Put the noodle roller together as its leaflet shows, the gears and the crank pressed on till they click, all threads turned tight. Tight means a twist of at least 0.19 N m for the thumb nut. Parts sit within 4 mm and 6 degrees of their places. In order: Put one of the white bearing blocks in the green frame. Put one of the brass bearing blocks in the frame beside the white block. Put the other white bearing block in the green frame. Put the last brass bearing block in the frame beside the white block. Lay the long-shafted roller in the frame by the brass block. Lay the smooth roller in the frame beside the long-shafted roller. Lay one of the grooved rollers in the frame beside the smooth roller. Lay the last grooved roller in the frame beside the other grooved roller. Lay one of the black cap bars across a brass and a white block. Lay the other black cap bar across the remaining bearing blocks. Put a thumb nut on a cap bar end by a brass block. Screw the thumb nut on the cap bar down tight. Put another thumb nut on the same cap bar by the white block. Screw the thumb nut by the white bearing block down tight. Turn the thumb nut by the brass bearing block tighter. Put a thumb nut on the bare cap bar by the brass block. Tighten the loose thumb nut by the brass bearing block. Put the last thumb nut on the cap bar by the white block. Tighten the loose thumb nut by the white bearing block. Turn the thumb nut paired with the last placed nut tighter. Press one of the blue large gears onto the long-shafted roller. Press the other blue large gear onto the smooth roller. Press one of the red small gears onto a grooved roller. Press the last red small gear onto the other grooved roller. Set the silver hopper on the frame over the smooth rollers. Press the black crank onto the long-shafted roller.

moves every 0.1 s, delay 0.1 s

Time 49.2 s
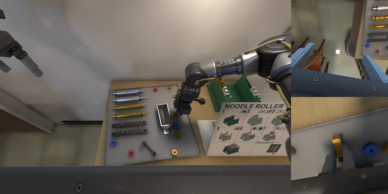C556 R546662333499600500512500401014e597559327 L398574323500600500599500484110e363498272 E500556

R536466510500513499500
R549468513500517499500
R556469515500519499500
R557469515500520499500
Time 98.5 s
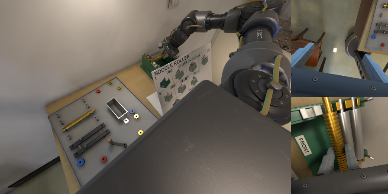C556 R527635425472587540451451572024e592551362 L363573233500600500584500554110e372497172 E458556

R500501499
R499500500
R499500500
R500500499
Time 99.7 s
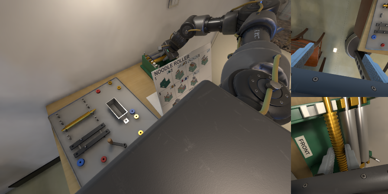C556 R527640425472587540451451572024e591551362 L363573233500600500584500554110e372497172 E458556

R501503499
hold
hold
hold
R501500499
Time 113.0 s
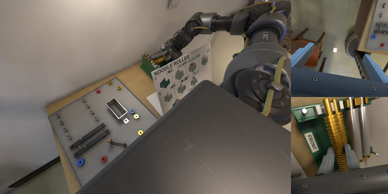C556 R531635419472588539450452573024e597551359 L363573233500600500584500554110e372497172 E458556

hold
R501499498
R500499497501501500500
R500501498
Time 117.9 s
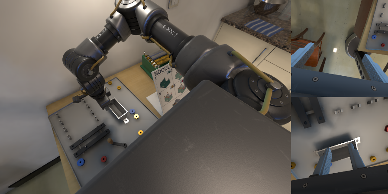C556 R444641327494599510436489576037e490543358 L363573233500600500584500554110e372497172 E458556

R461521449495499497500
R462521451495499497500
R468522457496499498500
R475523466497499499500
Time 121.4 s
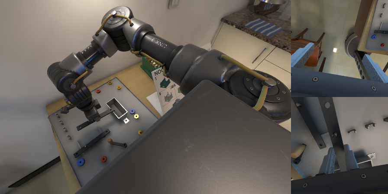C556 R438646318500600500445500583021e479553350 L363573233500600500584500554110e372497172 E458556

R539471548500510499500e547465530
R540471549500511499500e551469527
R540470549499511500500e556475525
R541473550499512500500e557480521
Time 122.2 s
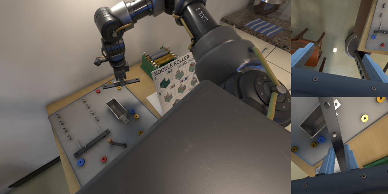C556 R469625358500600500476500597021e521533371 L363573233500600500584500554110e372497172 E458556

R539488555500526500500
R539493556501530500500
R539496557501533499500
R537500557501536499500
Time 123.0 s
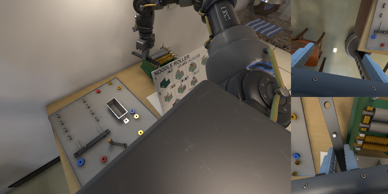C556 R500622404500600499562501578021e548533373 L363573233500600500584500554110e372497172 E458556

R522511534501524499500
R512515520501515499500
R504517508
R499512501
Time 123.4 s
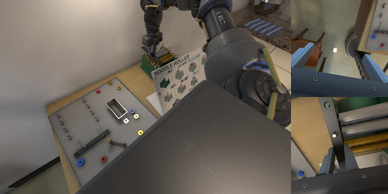C556 R507627416501600499583500556021e547538374 L363573233500600500584500554110e372497172 E458556

hold
hold
hold
R500500499
R501502499500501501500
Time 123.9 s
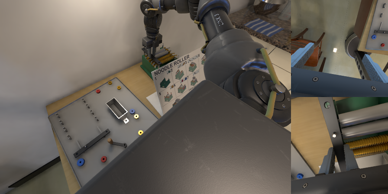C556 R507629416501600499582500557021e546540374 L363573233500600500584500554110e372497172 E458556

R501503498
R501504498
R500503499
R500502500
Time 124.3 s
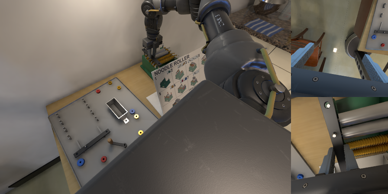C556 R508631416500600499583500556021e548541374 L363573233500600500584500554110e372497172 E458556

R499501500
R500501500
R500502499
R500503499
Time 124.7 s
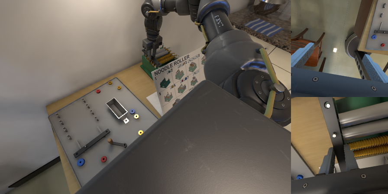C556 R508632416500600499583500556021e547542374 L363573233500600500584500554110e372497172 E458556

R500503499
R500503500
R500504500
R500504500
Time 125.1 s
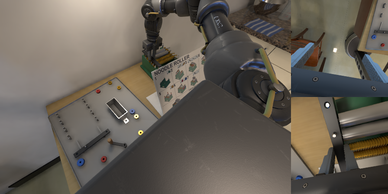C556 R508634416500600499583500556021e547543375 L363573233500600500584500554110e372497172 E458556

R500504500
R500503500
R500504499
R500504499
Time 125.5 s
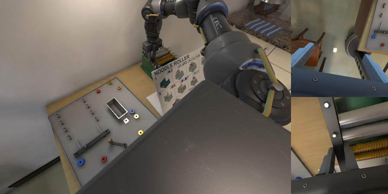C556 R508636416500600499583500556021e547544375 L363573233500600500584500554110e372497172 E458556

R500503499
R500501500
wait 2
R500501500501500500512
hold
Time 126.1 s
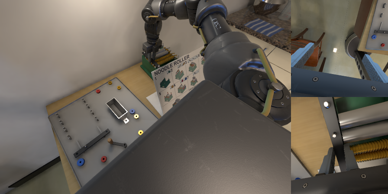C556 R507637416500600499583500556021e547545375 L363573233500600500584500554110e372497172 E458556

R500501500500500500500
hold
hold
hold
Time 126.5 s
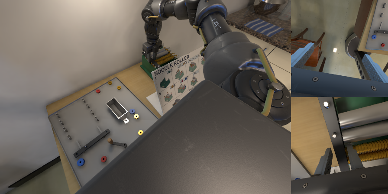C556 R507637416500600500583500556033e547545375 L363573233500600500584500554110e372497172 E458556

hold
hold
R500491499
R498484497
R490483488
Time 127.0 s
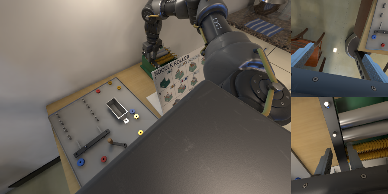C556 R507635416500600500583500556033e547544375 L363573233500600500584500554110e372497172 E458556

R482488477500500500503e501489499
R472490464e498490499
R466492456e493491499
R461493449500498500500
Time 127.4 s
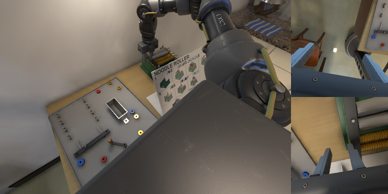C556 R499630405500600500583500556036e548540374 L363573233500600500584500554110e372497172 E458556

R460495448500496500500
R460498445499493500500
R462501445499489500500
R463505443499483500500e466500498
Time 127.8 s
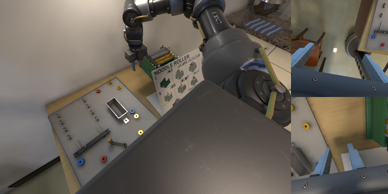C556 R483628384500600500579500562036e541538374 L363572233500600500584500554110e372497172 E458556

R465508444499479500503e464500497
R466511443500475500500e460502495
R467514443500472500500e457507493
R468515443499469500500e454508490
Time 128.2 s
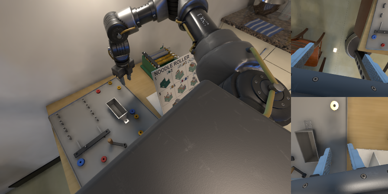C556 R470632361500600501556499583036e526539373 L363573233500600500584500554110e372497172 E458556

R468515443499469500500e452508487
R468516443499469501500e448508481
R468516443500469501500e448511478
R468516442500469500500e445512472
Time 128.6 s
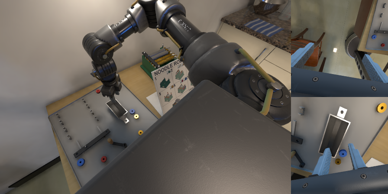C556 R457639338500600500516500599039e506542367 L363573233500600500584500554110e372497172 E458556

R468515443500469500500e447512469
R468515443500469500500e448510465
R469515443500469500503
R469515444500470500500
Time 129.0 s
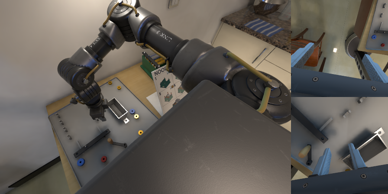C556 R444645314500600500473500596039e485547354 L363573233500600500584500554110e372498172 E458556

R470515446500471501500
R475516454500476501500
R482518466500482501500
R489519481500489500500
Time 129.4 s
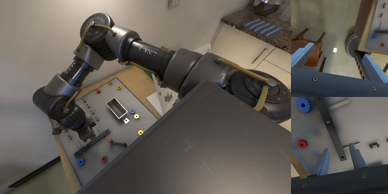C556 R433652294500600500439500580042e468553337 L363573233500600500584500554110e372498173 E458556

R495519492e493510488
R499512498e498506496
R500505499499500501500e500503500
R501501500
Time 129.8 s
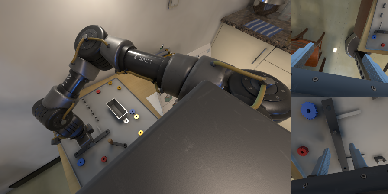C556 R431658290500600500434500575042e464557331 L363573233500600500584500554110e372497172 E458556

hold
hold
hold
R501507500
R501514500501499500500
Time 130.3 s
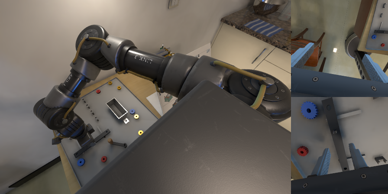C556 R431659291500600500434500575042e464558331 L363574233500600500584500554110e372498172 E458556

R502518500
R501516500
R501510500
hold
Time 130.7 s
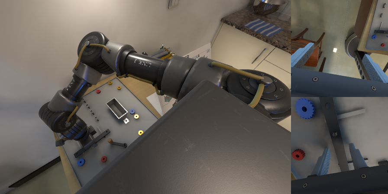C556 R432665291500600500433500575042e464562330 L363574233500600500584500554110e372498172 E458556

hold
R500500500500500500460
R500500500500500499460
R500500500500500499460
R500500500500500500470
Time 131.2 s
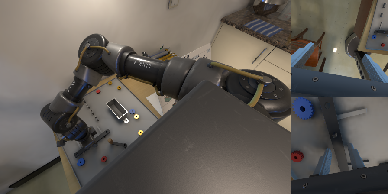C556 R432666291500600500433500575030e464563330 L363574233500600500584500554110e372498172 E458556

hold
hold
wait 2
R501491501
R501480502500501500500
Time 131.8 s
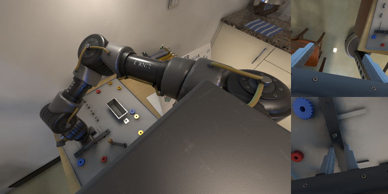C556 R432666291500600501433500575021e464563330 L363574233500600500584500554110e372498172 E458556

R505470510500504500500
R511466520500507500500
R520465535500511500500e524471535
R526466545499515500500e534471541 Le501501499
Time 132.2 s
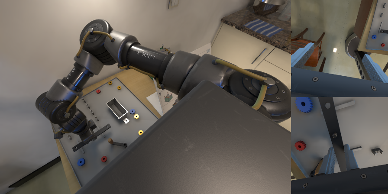C556 R435654296500600501439499579021e467556336 L363574233500600500584500554110e372498173 E458556

R529466551499517500500e542471544
R530466553500518500500e545472540
R530466553500518499500e548473537
R530466552500518499500e551473533
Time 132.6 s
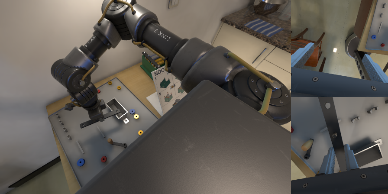C556 R446640316500600500459500591021e482544352 L363573233500600500584500554110e372497172 E458556

R529465552500518500500e552474528
R529467552500518500500e553476524
R529466552500517500500e552477519
R529467552500517499500e549472513
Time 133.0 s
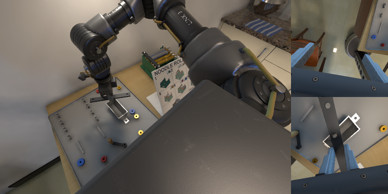C556 R457626337500600500483500598021e503534364 L363573233500600500584500554110e372497172 E458556

R529466552501518500500e547468507
R528465551501518500500e544473504
R529466551500517500500e543481503
R529466552500518500500e540483501
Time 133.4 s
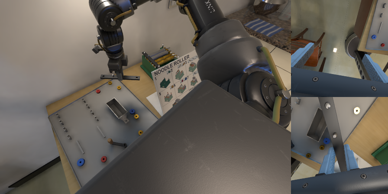C556 R469613358500600500507500600021e523523368 L363573233500600500584500554110e372497172 E458556

R530466553500518500500e533477496
R529466552501517500500e527478494
R526468547501516499500e520483494
R523472542501515499500e514490496
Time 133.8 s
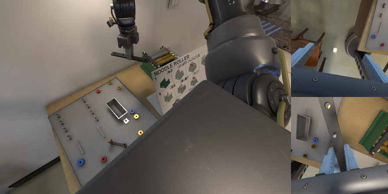C556 R480600380500600500531500595021e537515367 L363573233500600500584500554110e372497172 E458556

R517478532500511500500e507492497
R512485522500507500500e504491496
R506493510e500493497
R502497503501501500500e499496498
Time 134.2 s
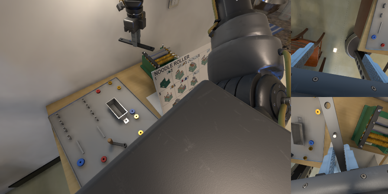C556 R487592391500600499544501590021e541511366 L363573233500600500584500554110e372497172 E458556

hold
hold
hold
R500499500 B500500498
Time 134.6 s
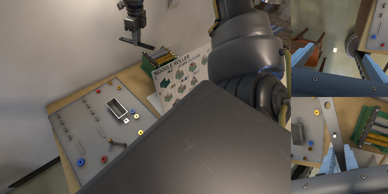C556 R487591392500600500545500590021e542510366 L363573233500600500584500554110e372497172 E458556

B500500493
B500500484
B500500475
R502500500 L501500501 B500500467
